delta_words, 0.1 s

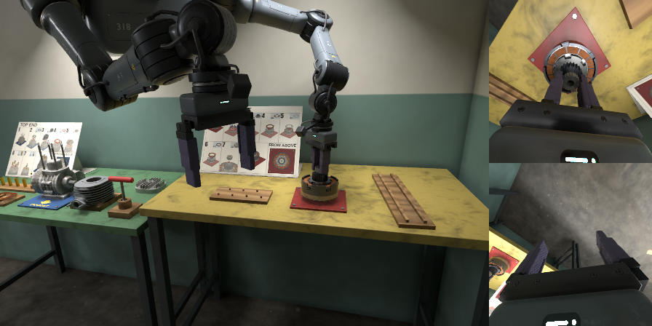R -42 156 480, 4 100 -1, -79 3 -62, 94. L 230 319 958, 0 100 0, -41 0 91, 31. Base. Camera 431, -1 29 96, 100 4 0

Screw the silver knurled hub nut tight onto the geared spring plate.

L right 0 ccw 1 open 15
